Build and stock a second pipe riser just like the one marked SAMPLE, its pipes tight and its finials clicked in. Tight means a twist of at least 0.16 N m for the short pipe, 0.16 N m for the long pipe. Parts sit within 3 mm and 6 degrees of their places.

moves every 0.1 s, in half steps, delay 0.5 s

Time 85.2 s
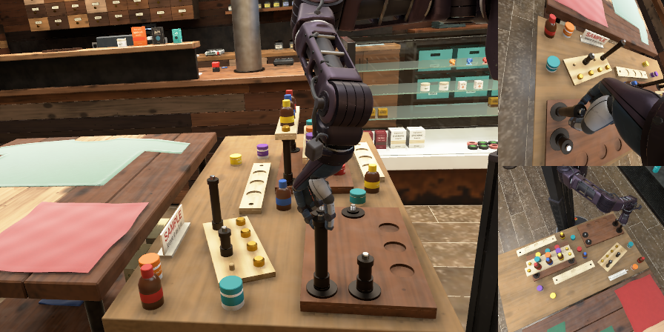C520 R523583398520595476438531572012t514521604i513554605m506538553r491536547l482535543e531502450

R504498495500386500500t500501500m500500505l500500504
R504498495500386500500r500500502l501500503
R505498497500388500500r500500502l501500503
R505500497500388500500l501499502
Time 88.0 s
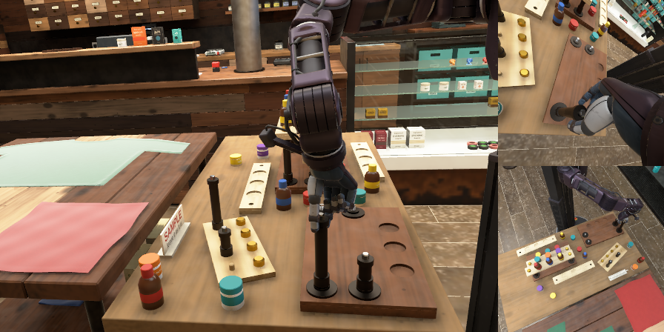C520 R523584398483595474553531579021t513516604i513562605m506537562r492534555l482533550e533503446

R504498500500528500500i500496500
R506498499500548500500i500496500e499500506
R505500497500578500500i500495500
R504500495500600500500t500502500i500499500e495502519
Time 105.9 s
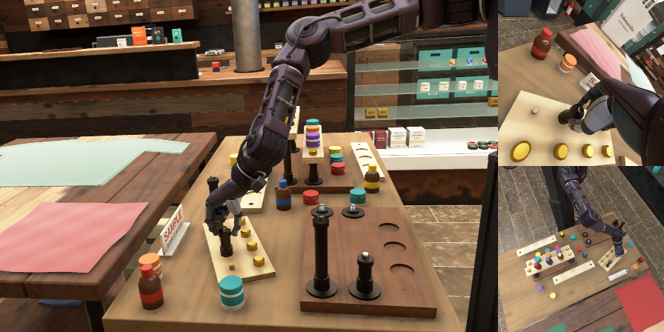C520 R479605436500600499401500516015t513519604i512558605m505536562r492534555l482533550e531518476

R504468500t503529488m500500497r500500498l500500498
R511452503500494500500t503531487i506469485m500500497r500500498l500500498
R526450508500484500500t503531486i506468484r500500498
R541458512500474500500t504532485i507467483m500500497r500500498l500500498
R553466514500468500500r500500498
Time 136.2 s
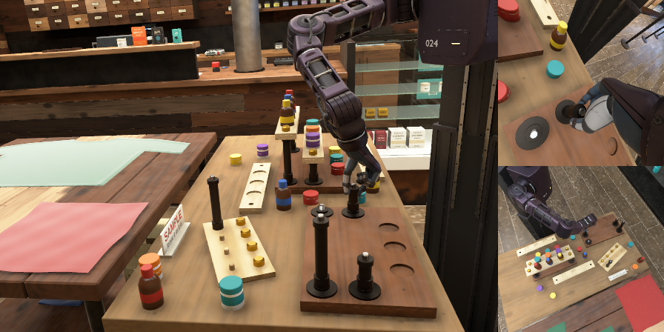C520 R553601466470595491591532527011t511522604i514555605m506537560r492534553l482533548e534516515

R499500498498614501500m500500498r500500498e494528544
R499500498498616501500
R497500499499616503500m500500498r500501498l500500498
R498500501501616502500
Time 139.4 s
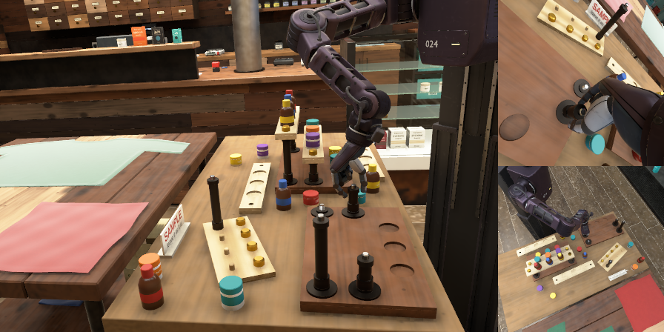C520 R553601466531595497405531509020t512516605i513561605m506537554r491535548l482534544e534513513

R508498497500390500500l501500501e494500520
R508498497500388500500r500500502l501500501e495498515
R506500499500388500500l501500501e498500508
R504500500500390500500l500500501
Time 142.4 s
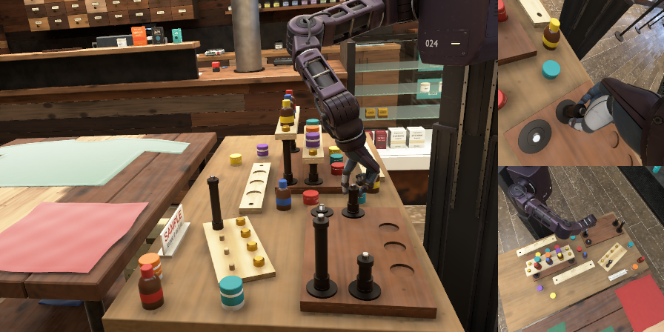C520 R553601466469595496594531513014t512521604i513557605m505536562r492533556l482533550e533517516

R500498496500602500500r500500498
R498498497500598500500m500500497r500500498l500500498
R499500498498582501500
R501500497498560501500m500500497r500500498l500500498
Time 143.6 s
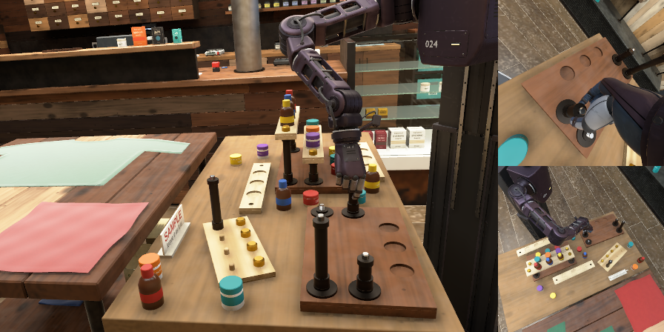C520 R553601466500595531503531405010t512523604i512556605m506536554r492533550l482534544e530516527

Rt500496500i500504500
Ri500504500
R503500501i500502500
hold
hold
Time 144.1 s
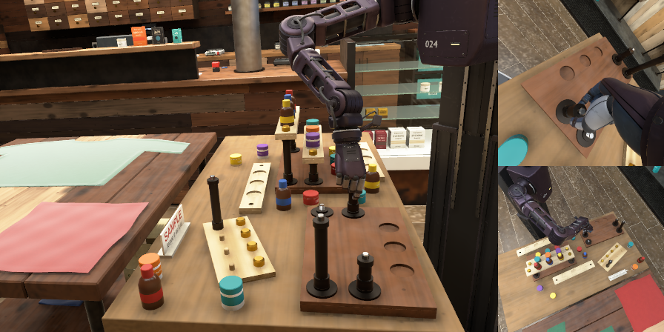C520 R553601466499595532503532405012t511522605i512556605m505537553r492534548l482535544e530516527

Rt501499499i500501500m500500504r500500502l500500501
Rt501507500i500497501m500500509r500501507l501498506
R503500501501502502500t501506500
R503500501499506503500t501505500i500496500
R502500499498508501500t500499500i500494500
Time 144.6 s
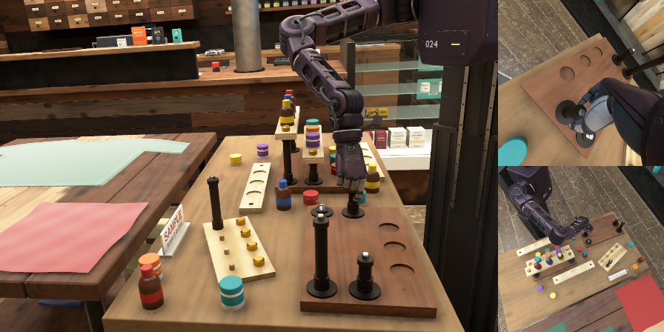C520 R553601466499595532503532405017t511518605i512560605m506536553r492533549l482535544e530516527

R502502499500512500500t501502499i501497499
R502502499500516500500t502517495i502485495m500500499r500500498l500500499
R502502499500522500500t504531488i505473488m500500497l500500498
R502500499500528500500t505539481i506466482r500500497
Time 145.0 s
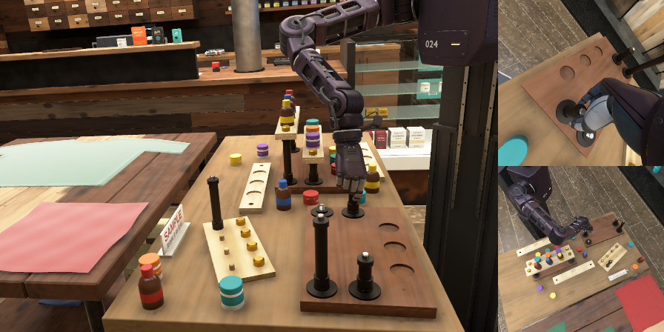C520 R553601466499595532502532405013t512521605i512558606m506536561r492534555l482533549e530517527

R500500500500532500500m500500497l501500498
R500500500501534502500i506468483m500500497r500500498l501500498
R500500500501534502500t507537482r500500498
R500500500502534499500m500500497r500500498l500500498
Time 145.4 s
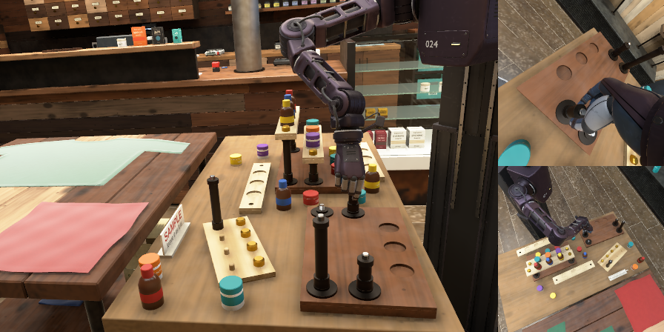C520 R553601466501595531494531405012t512521604i513555605m506536562r492534556l482533550e530518527

R500500500502534499500
R500500500503532501500t509537482m500500497r500500498l500500498
R500500500501532502500
R503500501500532500500
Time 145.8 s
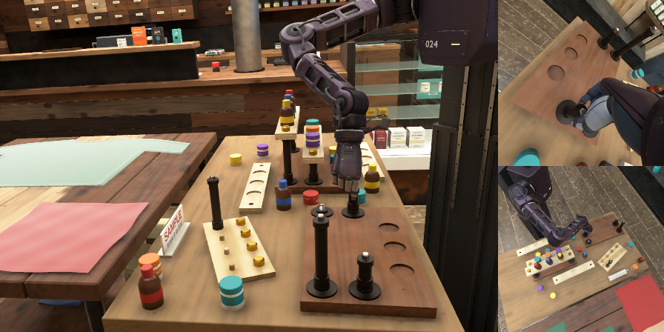C520 R553602466509595530471531409010t510523604i514554605m506537558r492534552l483533547e530521529

R503500501502534499500t508537481m500501499r499501498l500501499
R502500499502534499500e505506492
R502500499503532501500
R502500499503532501500
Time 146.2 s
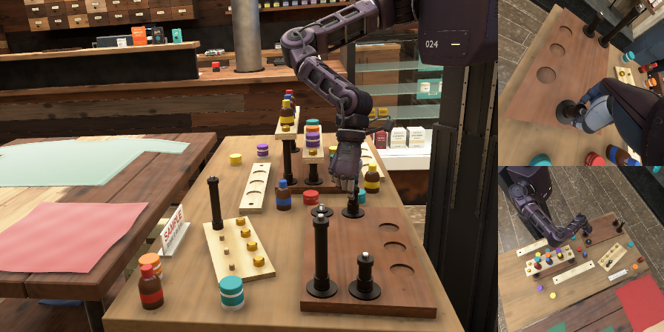C520 R553602466515595527452531418010t510523604i514554605m506537555r492534551l483533545e531524530

R500500500500534500500m500500499r500501499l500501499e503504493
R501500502500534500500e500494488
R503500501502532499500e498486482
R502500499502532499500e499484479
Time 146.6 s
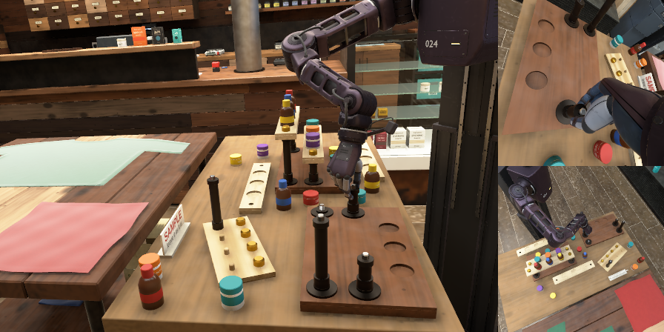C520 R553602466522595522432531433010t511523604i514554605m506537553r491535548l482534544e532526530

R500500500502534499500e499482479
R501500502502534499500e501484478
R502500499502526499500e501488483
R502500499
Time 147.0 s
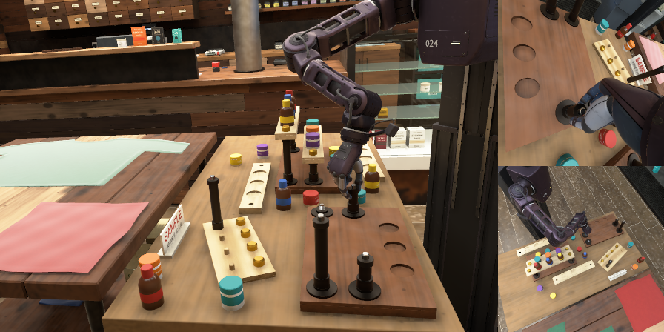C520 R552602466525595516419530449010t512523604i514554605m506537553r491535548l482535543e532527528

hold
hold
R502498499501512497500e499490491
R501498497500524496500e499482484
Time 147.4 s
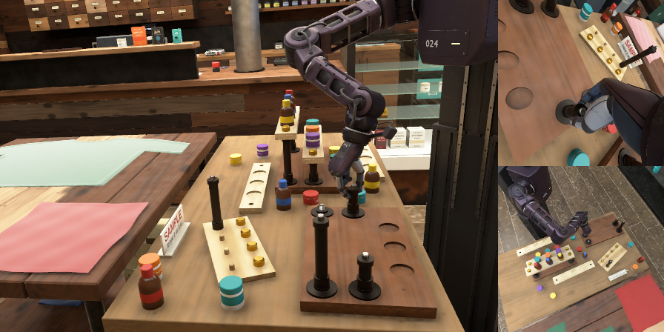C520 R553602466529595510409530472010t512523604i514554605m506537552r491536548l482535543e532524524

R501498497501530497500e500480481
R502498499499532498500e502482480
R502498499500532500500e502480477
R502498499502534499500e504480476
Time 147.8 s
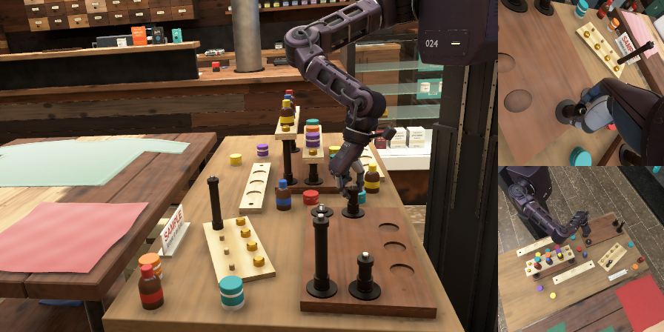C520 R553602466529595509408531475010t513523604i514554605m506537552r491536548l482535543e532523523

R502498499502534499500e505484478
R500498500501532497500e505482478
R500498500501520497500t510536481i506468483r500501499
hold
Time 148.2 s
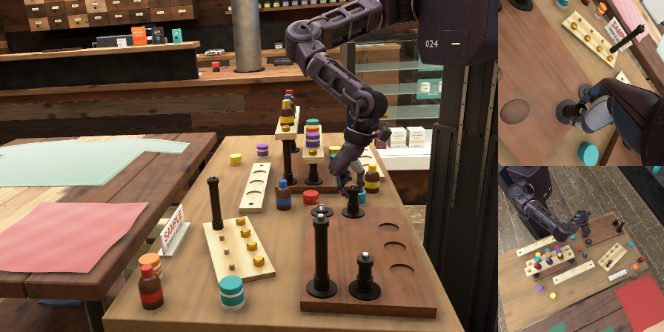C520 R553602466531595501405531495010t512523604i514554605m506537552r491536548l482535543e533520519

hold
hold
R502500499500500500500
hold
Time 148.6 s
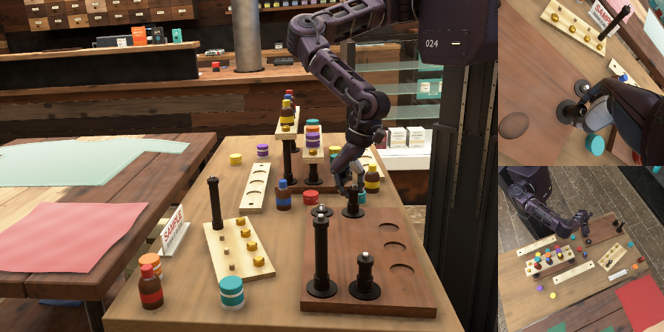C520 R553602466531595495406532516010t509523604i514554605m506537552r491536547l482535543e534516515

Rt512537481i507469484
hold
hold
R501498502501514497500
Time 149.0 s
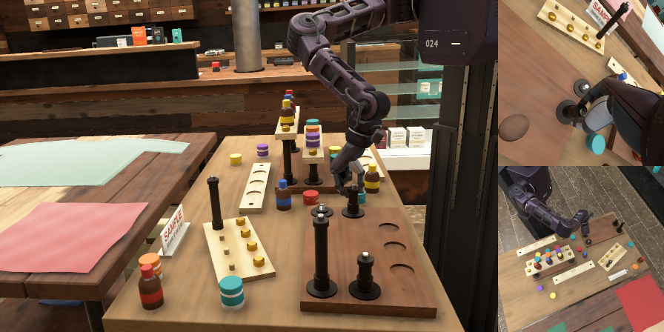C520 R552602466531595494407531517010t510523604i513554605m506537552r492536547l482535543e534515514

R501498502501526497500
R501498502501532497500
R501498502502532499500
R501498502502522499500
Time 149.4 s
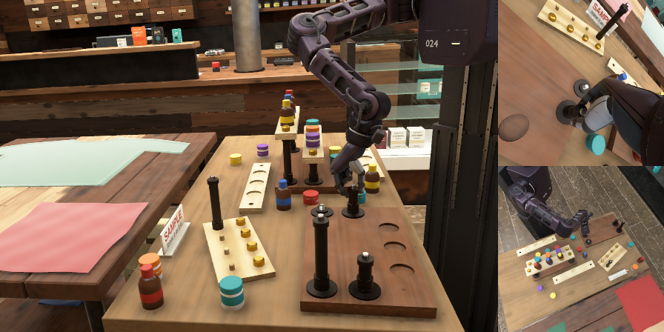C520 R553602466530595494406531517010t511523604i513554605m506537552r492536547l482535543e534515514

hold
R500498496499502498500
hold
hold
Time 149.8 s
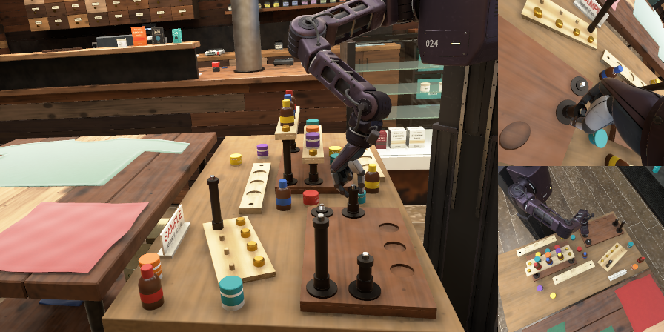C520 R553602466530595490410532530010t511523604i513554605m506537552r492536547l482535543e534517514

Rt506520493i503483494e500490496
R501496497t499500500i500499500
Rt500498500i500502500e499480491
R501494497t501496500i500504500
Rt502490499i500510500m500499502r500500501l500500501
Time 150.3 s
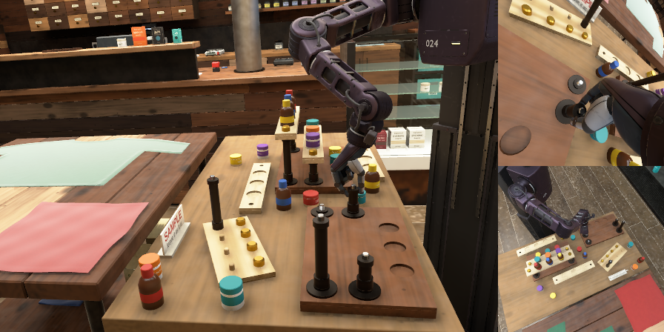C520 R553601467529595488413531538010t511523604i513554605m506537552r492536547l482535543e534518514

Rt503487499i500515500m500499506r500497503l501498502
Rt502490500i500510500m500498506r500499504l500499504
Rt501497500i500504500m500499506r500498504l500499503
Rm500501505r500500505
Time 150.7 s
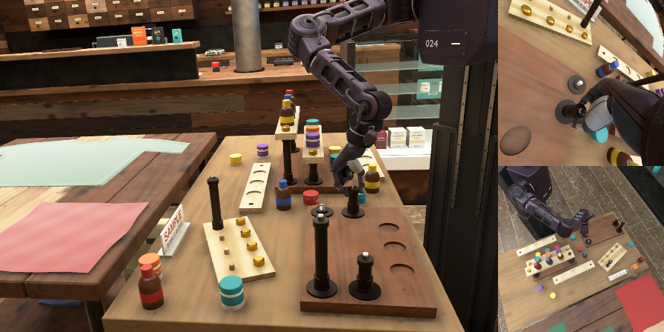C520 R552601467529595487413532538013t510521605i513556605m506537552r492536547l482535543e534516513

R502488499t500501500i500500501l500500503
R500468500i500501500r500500503e496472500
R486450500501494502500e492454503
R464440499502488503500r500500501e492432503
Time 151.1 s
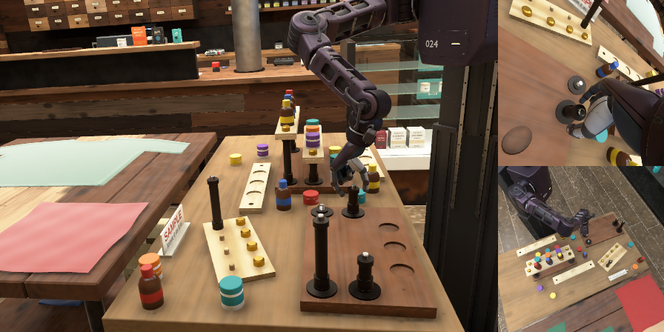C520 R552601466529595487413532538030t512509604i513569605m506536557r492534549l482533545e534514512

R438440498504480507500l501500501e489430512
R416444498504474510500e488440526
R405452498502470511500e488458533
R398458499502470511500e489470535
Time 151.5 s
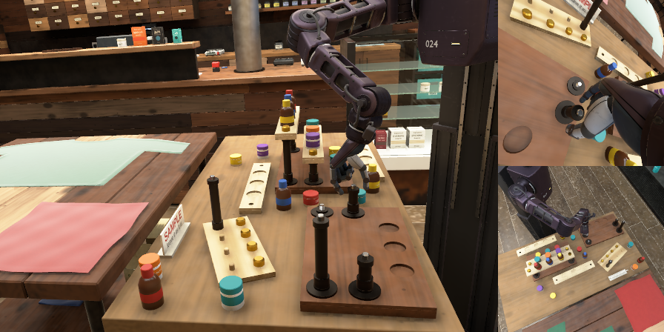C520 R552598466529595487413532538031t513509604i513569606m506537562r492534554l482533548e534512513

R396464499503468512500e489486535
R397466498501468513500e491486531
R397472498500468514500e491498531
R396474499500466514500e491508531
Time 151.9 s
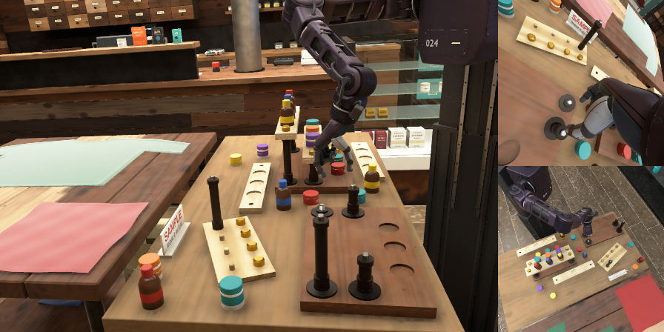C520 R540586466527596493408528527031t513509604i513569605m506537562r492534555l482533550e532499516

R394476500500466514500e491520534
R394482500497466514500
R394490500497466514500
R397498498495466515500
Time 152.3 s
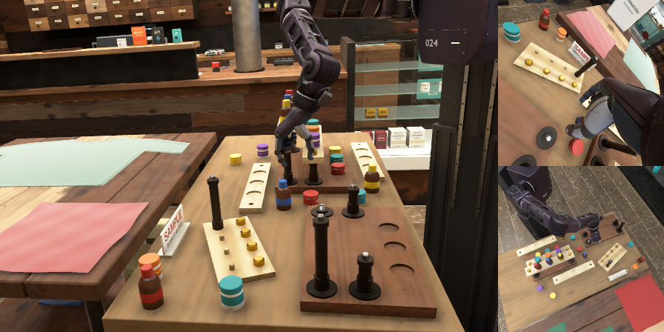C520 R518578466520598499402520506031t513509604i513569605m506537562r492534555l482533550e529494523

R410510499496470512500
R429528499495478510500
R454540498495486508500
R479542497498492504500
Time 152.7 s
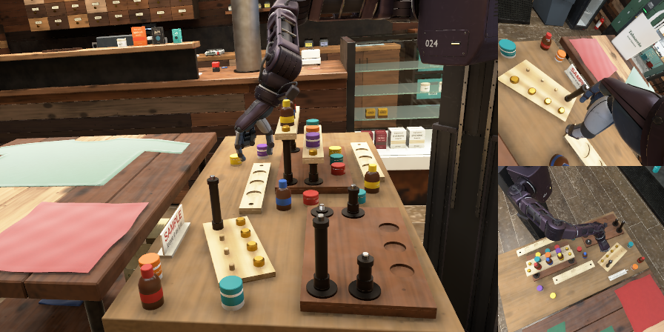C520 R495574466511599502402511481031t513509604i513569605m506537562r492534555l482533550e528497529

R496532498
R503516498
hold
hold
